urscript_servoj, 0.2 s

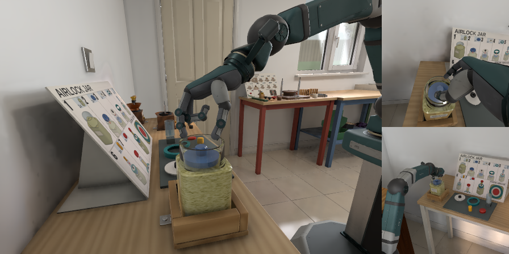R joints -10 31 78 24 46, 763 154 168, 23 48 -85, 90 -43 0, 26, tips 15 19 124, 15 77 125, 7 43 70. Torso joints 471. Camera 827 453 267, -15 -95 -28, -99 17 -4
servoj([-0.1671, 0.5471, 1.3536, 0.4165, 0.8043])
rq_move(185)
set_thumb([0.015, 0.019, 0.124])
set_index([0.015, 0.077, 0.125])
set_middle([0.007, 0.043, 0.070])
set_torso([0.471])

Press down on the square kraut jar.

servoj([-0.1316, 0.5217, 1.3212, 0.4788, 0.7923])
rq_move(190)
set_thumb([0.015, 0.020, 0.124])
set_index([0.015, 0.074, 0.125])
set_middle([0.006, 0.043, 0.074])
